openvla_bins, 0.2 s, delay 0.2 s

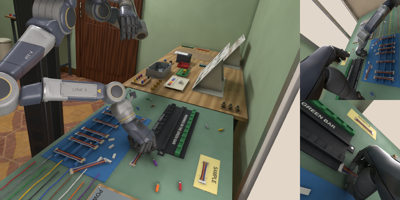R -31 185 746, -11 90 43, 93 24 -28, 3, tips 16 35 106, 18 59 107, 7 45 63, -10 42 56, -22 41 51. L -113 -272 913, -6 98 20, -27 -21 94, 96, tips 15 12 123, 21 -106 124, 4 -106 125, -13 -107 122, -28 -104 102. Base. Camera 490, 12 -89 -44

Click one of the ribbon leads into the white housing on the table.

129 126 130 128 128 128 0 128 128 128 128 128 128 128 128 128 128 128 128 128 128 128 128 128 128 128 128 128 255 128 128 128 128 128 128 128 128 128 128 128 128 128 128 128 128 128 128
